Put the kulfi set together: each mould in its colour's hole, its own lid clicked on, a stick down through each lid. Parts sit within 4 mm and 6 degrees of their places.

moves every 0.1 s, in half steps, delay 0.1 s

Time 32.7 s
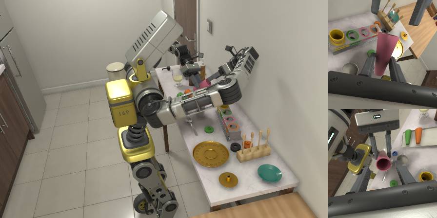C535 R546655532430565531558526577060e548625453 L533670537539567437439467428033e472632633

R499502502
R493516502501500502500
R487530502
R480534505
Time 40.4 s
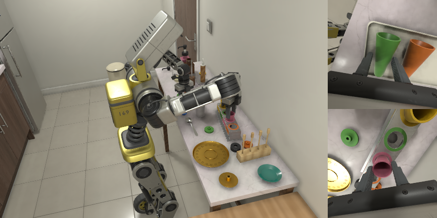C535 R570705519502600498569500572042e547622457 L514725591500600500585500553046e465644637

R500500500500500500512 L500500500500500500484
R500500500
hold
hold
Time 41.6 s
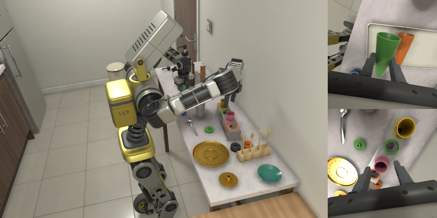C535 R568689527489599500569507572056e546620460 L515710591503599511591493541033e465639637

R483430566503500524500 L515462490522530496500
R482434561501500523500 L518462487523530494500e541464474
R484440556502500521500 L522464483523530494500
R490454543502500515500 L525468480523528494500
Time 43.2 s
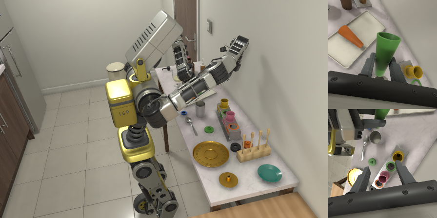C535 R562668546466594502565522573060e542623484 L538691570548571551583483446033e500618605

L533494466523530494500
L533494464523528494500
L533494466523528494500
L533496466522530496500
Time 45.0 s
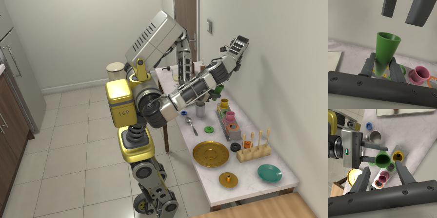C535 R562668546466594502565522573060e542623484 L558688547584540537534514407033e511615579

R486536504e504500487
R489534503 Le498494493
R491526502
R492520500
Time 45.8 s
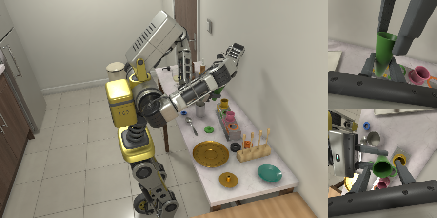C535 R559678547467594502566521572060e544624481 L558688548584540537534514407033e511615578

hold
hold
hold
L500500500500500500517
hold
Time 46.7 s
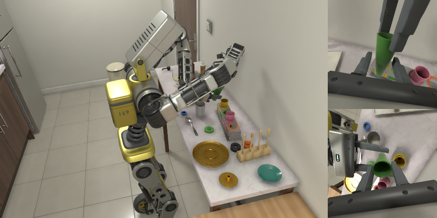C535 R559678547467594502566521572042e544624481 L558688547584540537534514407050e511615578

R504488499501500498500 L463482485498496501500
R511470499499502496500 L463482491493488502500
R522454488498508491500 L472486502489482501500
R531450472496514484500 L480490511489482501500
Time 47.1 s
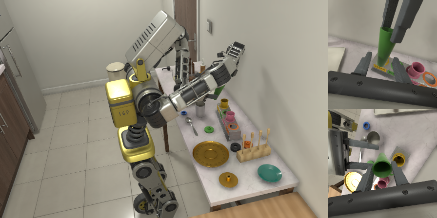C535 R560675547468595502566521572042e543623482 L551685545582542539537512408050e510613577

R531470457496516478500 L488494521489482503500
R524508453496516478500 L495494532484478504500
R520546460494516477500 L500496542482472505500
R516578473494518477500e503492470 L505500547480470505500
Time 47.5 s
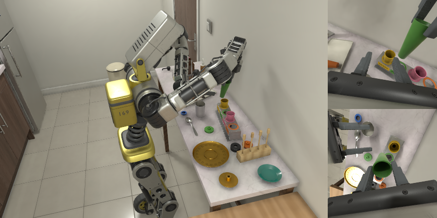C535 R566670539482598503576512564042e542616473 L548683549575548546550504414050e509613581

R510582486494518477500 L506502550478468504500
R506564495497514482500 L506504550478468504500
R502536499499508489500 L507506546480470505500
R501516498499504496500 L506508543480470503500
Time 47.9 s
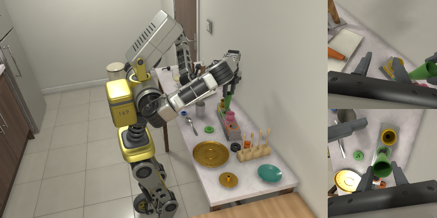C535 R569685535498600500585502553042e543615469 L550684560561558553569493428050e506614592

L500510544480470503500
L495514544480470505500
R499498502 L493516544480468505496
L490518543480468505500
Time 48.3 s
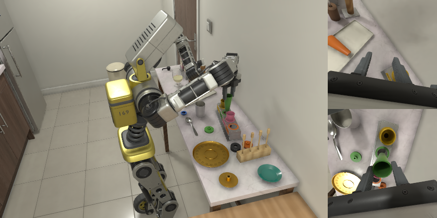C535 R569687535500600500586500552042e543615469 L550686569547568556583486447050e503618601

L486522542478468504500
L482524541478468504500
L479524537478468504500
L477526535480468505500e475514536
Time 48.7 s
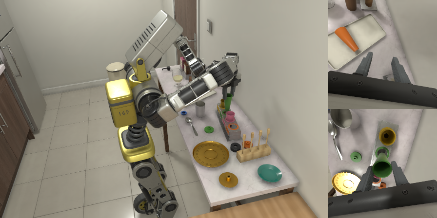C535 R569687535500600500585500552042e543615469 L547690579532578554594482471046e499622610

L475526534480468505500
L475526534480468505500
L474528532478468504500
L473530529478468504500
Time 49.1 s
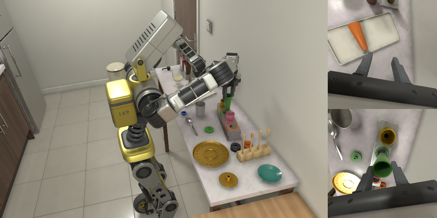C535 R569687535500600500585500552042e543615469 L542696586517587547598483497046e494626617

L471528527478468504500
L470528525480468505500
L470528525480470505500
L472528525478470504500
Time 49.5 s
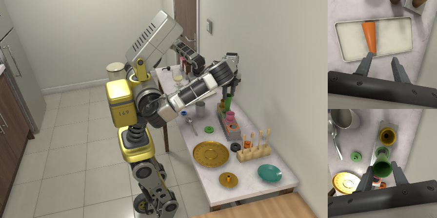C535 R569687535500600500585500552042e543615469 L536702592504594534596487523046e487631625

L472528525478468504500
L472528523480468505500
L476524518484474504500e468510518
L483516514487482502500e476506512
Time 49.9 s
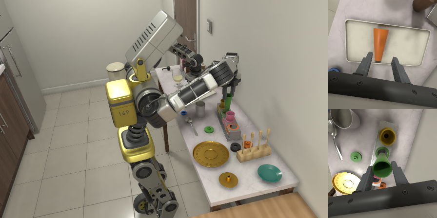C535 R569687535500600500585500552042e543615469 L530708598495598519589496546046e478637632

L491508508491490502500
L495504503
hold
hold
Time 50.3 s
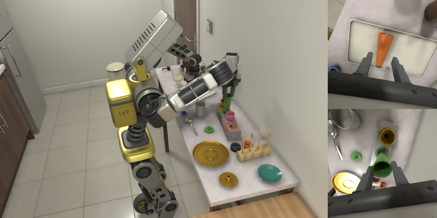C535 R569687535500600500585500552042e543615469 L527711600492599511584501554046e474638633

R500518500502500499500
R500536500 L500504500
R501554498502500499500 L500520500
R500562500 L500538500
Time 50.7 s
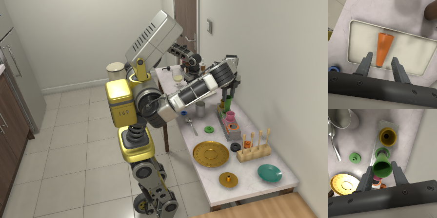C535 R569691535500600501585499552042e544617469 L527711599492599511584500554046e474638633

R500554500502500501500 L500552500
R500540500 L500554500
R500530500 L500542500
R500522500 L500528500
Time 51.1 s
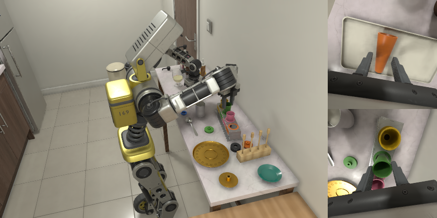C535 R569702535500600502585499552042e546622469 L527721599492599511584501554046e476642633

R500512500
L500504500
hold
R500500500500500500512 L500500500500500500484
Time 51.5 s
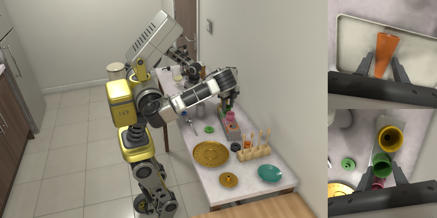C535 R569705535500600502585499552042e547624470 L527725599492599511584500554046e477644633

hold
hold
hold
R500496500 L500496500
R500480500 L500476500
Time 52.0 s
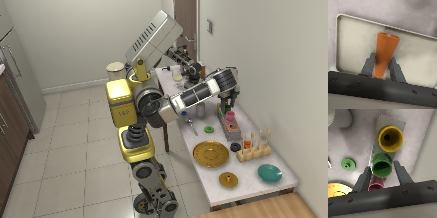C535 R569705535500600502585499552054e547624470 L527725599492599511584500554033e477644633

R500460500499502502500e492480498 L500456500502502499500
R497438497499510512500e490478497 L502442501507510496500
R494422498498516522506e492484500 L504438499512520493500
R493412496496520528500e495490503 L507442496515526492500
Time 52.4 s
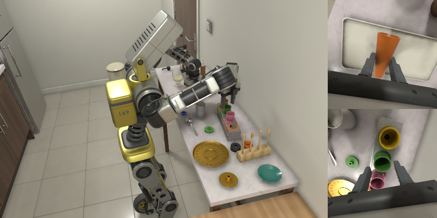C535 R568697535497600502587502549054e545620469 L527717599494599514586498551033e475641633

R493410496495520530500e495492509 L510448493517530490500
R493414496496520528500e494492513 L514452487520532489500
R493420496497518526500e494492515 L515454484520532489500
R495438496498514520500 L514456479520532489500
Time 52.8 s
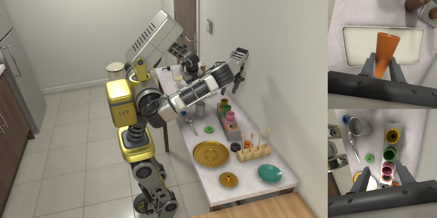C535 R567678534476597501591522536060e544618471 L529705598506596527594486531033e476635632

R497460497499508512500 L515458477518532489500
R499482498498504506500 L518460474518532489500e516470482
L521462473520532489500
L522464469520532489500
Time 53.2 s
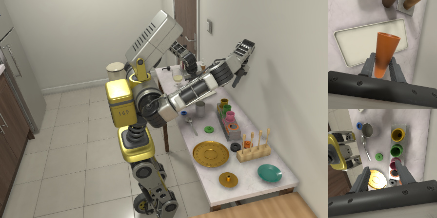C535 R566668533466594502590532529060e543617473 L533696593521591537597475505033e479629629

R500500500500500500500 L523466465518532489500
L521472463518532489500
L524474459520532487500
L525478457520532487500
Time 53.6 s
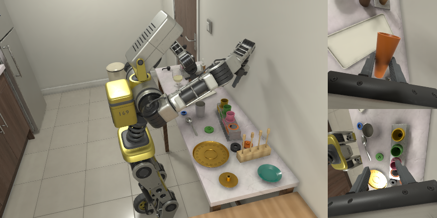C535 R566668533466594502590532529060e543618473 L537688586538582542592469478033e484624624

L526482455518532489500
L526488455518532489500
L526490453518532489500e530482463
L524492453520532489500
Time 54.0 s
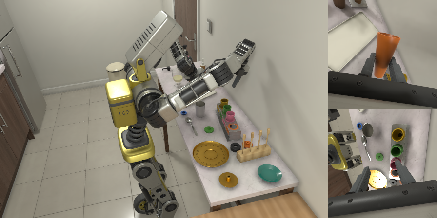C535 R566668533466594502590532529060e543618473 L543684576555572542581466452033e491620617

R500500500 L524494453520532489500
L524498453518532489500
L525500451518532489500
L525500451518532489500
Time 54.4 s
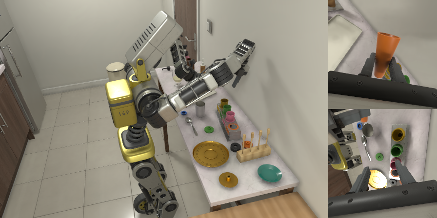C535 R566668533466594502590532529060e543618473 L548683566570561537564469430033e497618609

L523502450520532489500
L523502450520532489500
L523504450518532487500
L523506450518532489500
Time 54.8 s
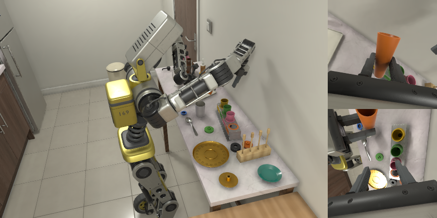C535 R566668533466594502590532529060e543618473 L553683555583550527543476413033e503618601

L521510450520532489500
L521510450520532489500e519500464
L520510452518532489500e516500465
L520512454518532489500
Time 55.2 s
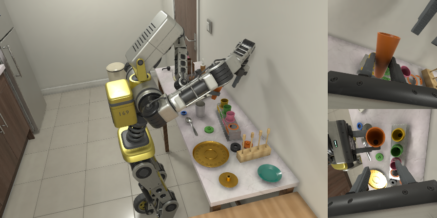C535 R566668533466594502590532529060e543618473 L558685544591539512519487403033e508619594

L517514457517530490500
L514510467513522491500
L509506476508516494500
L503504488
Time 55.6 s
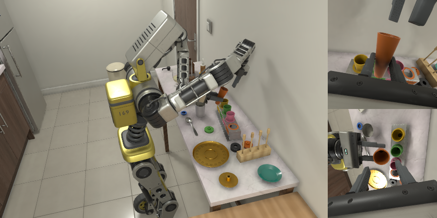C535 R566668533466594502590532529060e543618473 L562688535595532497497498400033e511620588

hold
L500500500
hold
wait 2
R495516503
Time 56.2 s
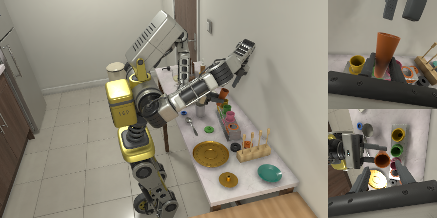C535 R566668533466594502590532529060e543618473 L562688533595531494494500400033e511620587

R488532505
R487538502501500498500
R489534501
R491526502
